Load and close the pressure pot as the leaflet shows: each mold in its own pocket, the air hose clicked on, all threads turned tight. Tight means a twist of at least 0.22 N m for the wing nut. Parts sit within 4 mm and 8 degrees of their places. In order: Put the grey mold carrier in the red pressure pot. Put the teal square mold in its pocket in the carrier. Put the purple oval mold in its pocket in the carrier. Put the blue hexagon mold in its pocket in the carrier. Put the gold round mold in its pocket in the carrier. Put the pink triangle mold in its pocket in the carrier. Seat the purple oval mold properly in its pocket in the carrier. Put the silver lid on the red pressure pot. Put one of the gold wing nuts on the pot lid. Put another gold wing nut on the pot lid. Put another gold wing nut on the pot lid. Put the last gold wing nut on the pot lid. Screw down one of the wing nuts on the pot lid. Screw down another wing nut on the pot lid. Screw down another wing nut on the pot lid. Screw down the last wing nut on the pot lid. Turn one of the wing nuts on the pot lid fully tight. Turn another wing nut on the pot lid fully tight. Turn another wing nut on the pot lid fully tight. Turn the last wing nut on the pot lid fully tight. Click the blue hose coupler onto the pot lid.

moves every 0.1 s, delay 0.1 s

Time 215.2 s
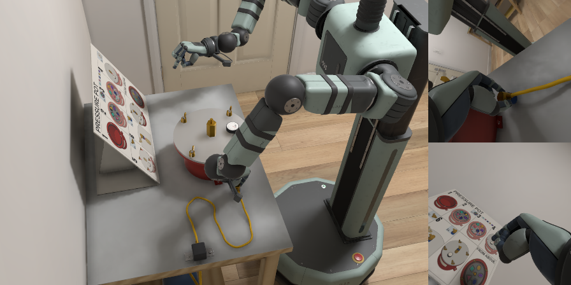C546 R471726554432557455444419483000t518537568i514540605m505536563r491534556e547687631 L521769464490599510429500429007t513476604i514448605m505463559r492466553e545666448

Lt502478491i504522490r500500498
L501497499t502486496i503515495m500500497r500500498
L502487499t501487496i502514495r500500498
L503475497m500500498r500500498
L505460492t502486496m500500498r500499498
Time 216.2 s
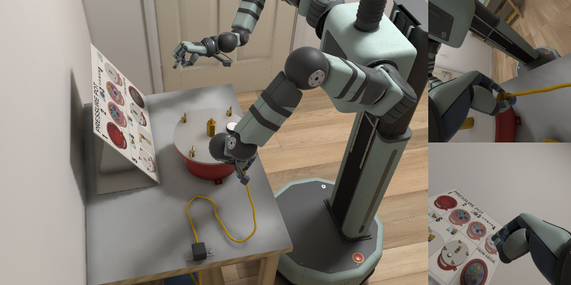C546 R471726554431557455444419483000t518537568i514540605m505536563r491534556e547687631 L524741458489599509429499429009t513476604i513448605m505462553r492465548e555645446

L487455523t504470487i505528486
L478470538500501499500
L472485549500501499500
L470495553500501500500
L471500554
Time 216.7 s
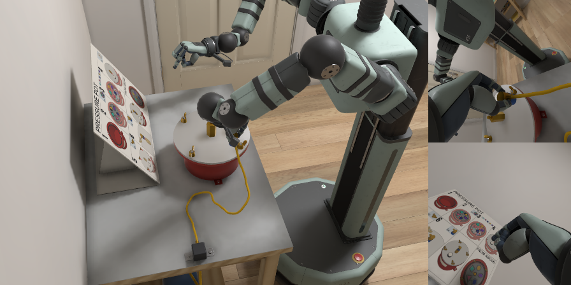C546 R471726554432557455444419483000t518537568i514540605m505536563r491534556e547687631 L516721472490599510428500431008t512476604i514448605m505462552r492464547e559639446

L472498552500501501500
L478491542
L484486530501502500500
L492496515
L498510504
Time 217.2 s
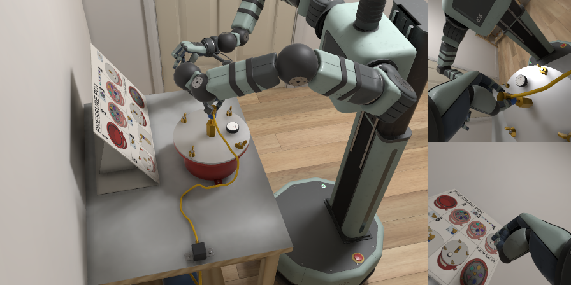C546 R471726554432557455444419483000t518537568i514540605m505536563r491534556e547687631 L502718495491599510427500432008t512475604i514448605m505462552r492464547e550650453

L501511499500500501500
hold
hold
hold
Lt506471487
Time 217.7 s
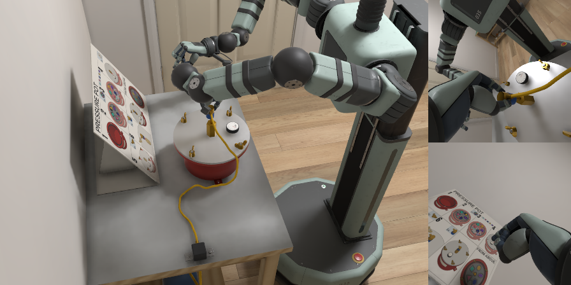C546 R471726554432557455444419483000t518537568i514540605m505536563r491534556e547687631 L501721497490599510426500433008t512475604i514448605m505462552r492464547e548653455

hold
L502500499499498499500
L503502500498496498500
L503504501497495497500
L503505500497495496500
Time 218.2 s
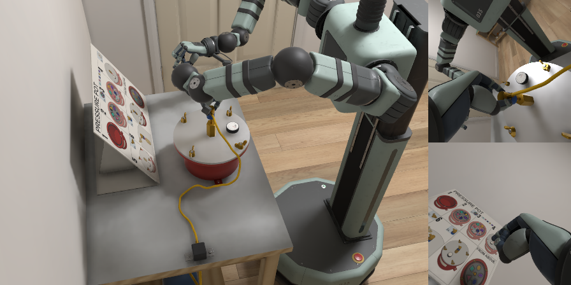C546 R471726554432557455444419483000t518537568i514540605m505536563r491534556e547687631 L502721497492599509428500431008t515476604i514448605m505462552r492464547e548652455

L503507500498497497500
L502508499
L502509499
L502508499
L502506500
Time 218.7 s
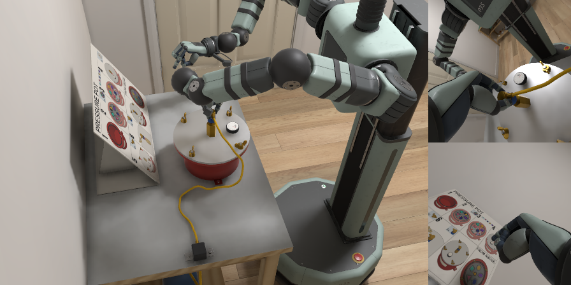C546 R471726554432557455444419483000t518537568i514540605m505536563r491534556e547687631 L502725497495600506431501427008t515476604i514448605m505462552r492464547e547654456

L502503499
hold
hold
L502500499500502500500t502471487
L502500499500504500500
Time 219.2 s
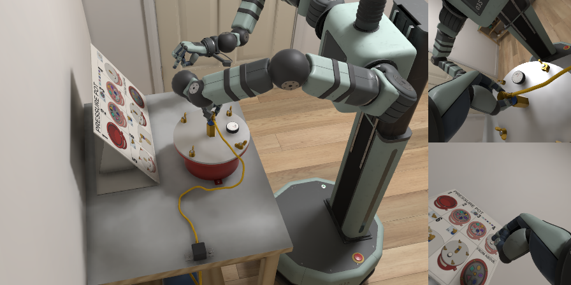C546 R471726554432557455444419483000t518537568i514540605m505536563r491534556e547687631 L502727497495600506431501427008t515476604i514448605m505462552r492464547e547655456

L502500499500505500500
L502500499500505500500
hold
hold
hold
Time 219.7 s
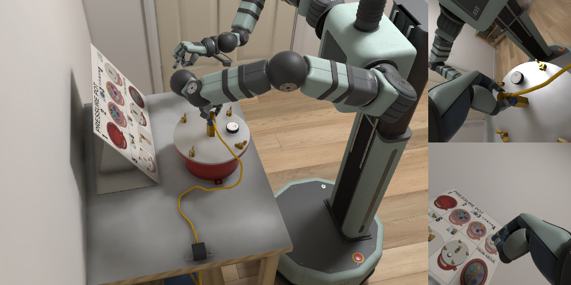C546 R471726554432557455444419483000t518537568i514540605m505536563r491534556e547687631 L502727497495600506426501432008t514475604i514448605m505462552r492464547e546657457

hold
hold
L502502499
L502504499
L502506499
L502508499
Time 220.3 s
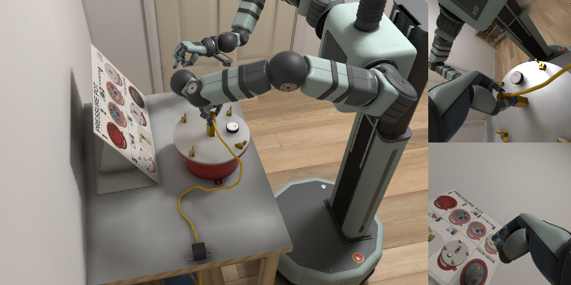C546 R471726554431557455444419483000t518537568i514540605m505536563r491534556e547687631 L502727497495600506426500432008t513475604i514448605m505462552r492464547e546657457

L502510499
L502513499
L501514499i505529485
L502516499
L502518499
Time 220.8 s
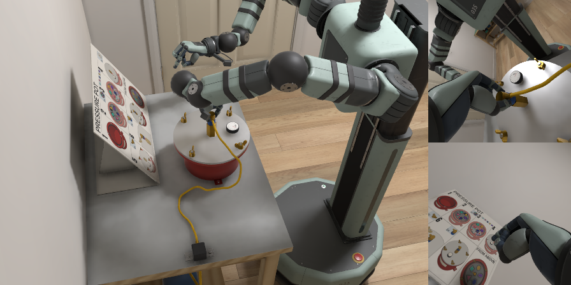C546 R471726554431557455444419483000t518537568i514540605m505536563r491534556e547687631 L502728497494600506426500433008t513476604i513449605m505462552r492464547e546657457

L501519499
L499500499500500500500
L500500499500500499500
hold
hold
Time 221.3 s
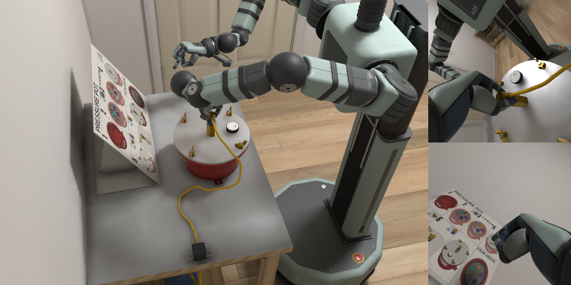C546 R470726554432557455444419483000t518537568i514540605m505536563r491534556e546688631 L502728497495600506426501433008t514476604i514449605m505462552r492464547e546658457

hold
hold
L501502499
L501499499499500499500
L501497499
L501497499500500500500
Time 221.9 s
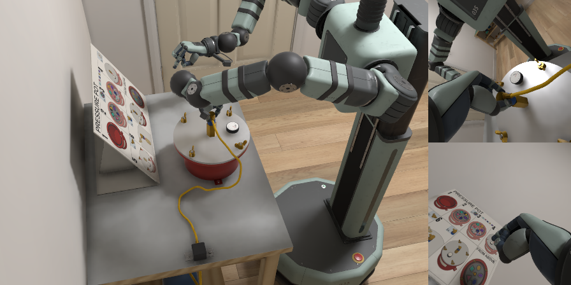C546 R471726554432557455444419483000t518537568i514540605m505536563r491534556e547687631 L502728497496600506426501433008t514476604i514449605m505462552r492464547e546657457

hold
Lt502471488
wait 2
Lt500485495i502516494
Lt500500499i500501500
Lt500501500i500499500
hold
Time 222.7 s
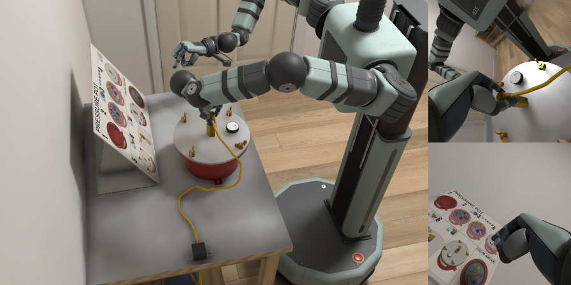C546 R471726554432557455444419483000t518537568i514540605m505536563r491534556e547687631 L502728497496600506426501433009t514477604i513448605m505462552r492464547e546657457

Lt500501500i500500499
L502499499
Lt500505500i500496500
Li500494500m500501504r500501504
Lt499503500i500494500m500500505r500502505
Lt499500500i500497500m500500505r500502506
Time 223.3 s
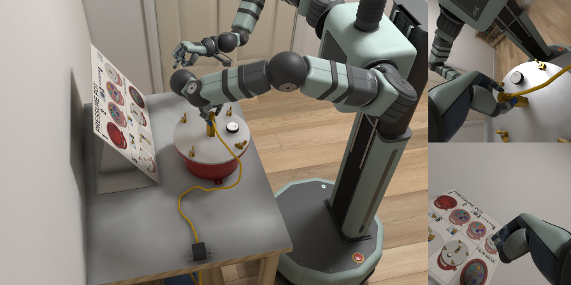C546 R471726554432557455444419483000t518537568i514540605m505536563r491534556e547687631 L502727497495600506426501433016t514481604i513443605m505462553r492465548e546657457

Lm500500505r500501505
L503500499m500501504
Lm500501504
Lm500500502
Lm500500501
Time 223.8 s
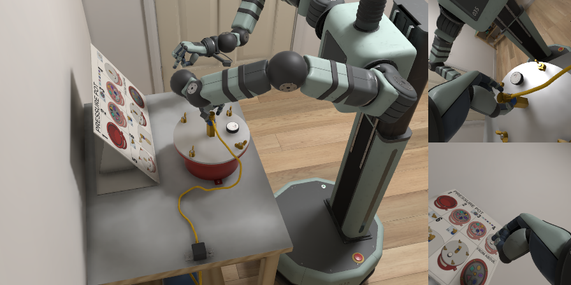C546 R471726554432557455444419483000t518537568i514540605m505536563r491534556e547687631 L502727497496600506426501433017t513482604i513440605m505463561r492466555e546657457

Lm500500501
L501493499
L502482497501498500500
L504476487504492500500
L507479471508483499500
L509488458512476498500
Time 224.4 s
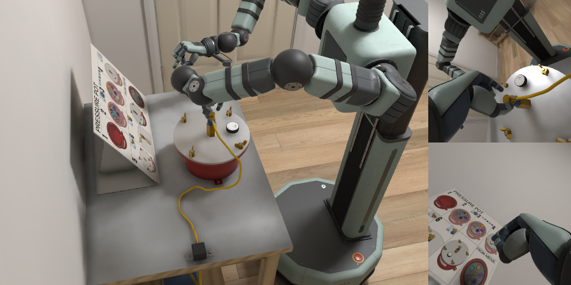C546 R471726554432557454444419483000t518537568i514540605m505536563r491534556e547687631 L503721494495599509431503427017t513482604i513440605m505463562r492466555e548653454

L510497453514472498500
L511503454514471499500
L511504457514472501500
L511504460513472503500
L510504463513472504500
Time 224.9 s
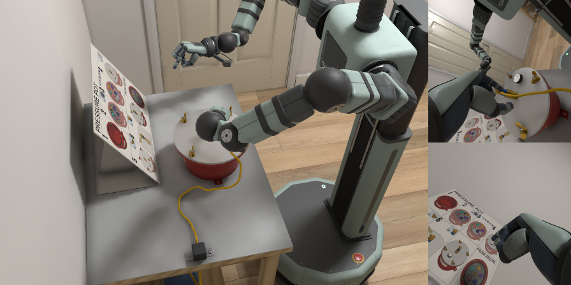C546 R471726554432557455444419483000t518537568i514540605m505536563r491534556e547687631 L507720471486595529474525407017t513482604i513440605m505463563r492466555e562647430

L510504465513472505500
L510505466513472506500
L510505467512472507500
L510504467511472508500
L511504467510472509500e539514472
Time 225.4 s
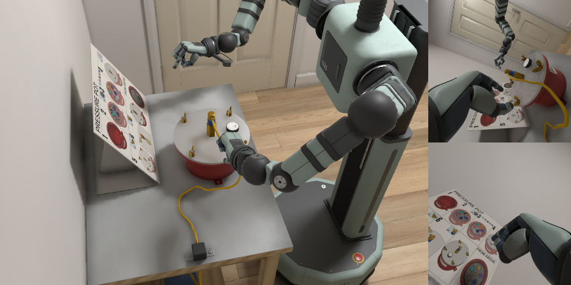C546 R471726554432557455444419483000t518537568i514540605m505536563r491534556e547687631 L511722453459584536518546413017t513482604i513440605m505463563r492466555e581648412

L511505466510472510500
L511505464509472510500
L511505462508472511500
L511506463506472512500
L510506464505474511500
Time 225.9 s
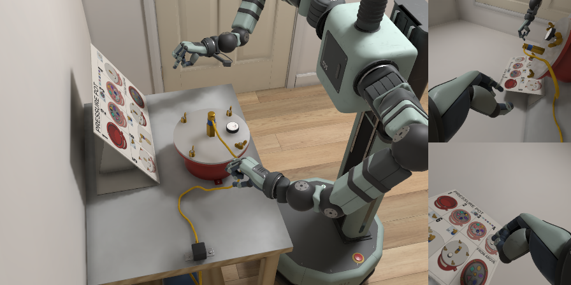C546 R471726554432557455444419483000t518537568i514540605m505536563r491534556e547687631 L516724434430568520546565439017t513482604i513440605m505463563r492466555e602657400

L508504469504478510500
L506503476503483508500
L505502486501489505500
hold
L501499500
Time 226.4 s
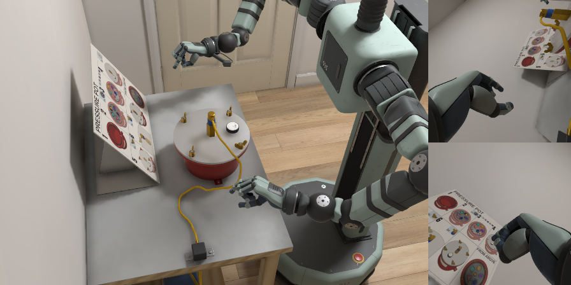C546 R471726554432557455444419483000t518537568i514540605m505536563r491534556e547687631 L519726420418557499552574458017t513482604i513440605m505463563r492466555e612669395

hold
hold
L501499500
hold
L500498501
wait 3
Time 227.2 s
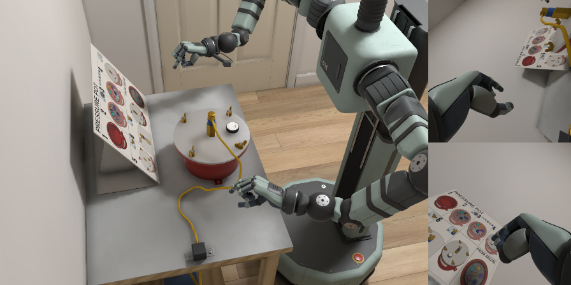C546 R471726554432557455444419483000t518537568i514540605m505536563r491534556e547687631 L518725421418557499552574458017t513482604i513440605m505463563r492466555e612670395

hold
hold
hold
hold
hold
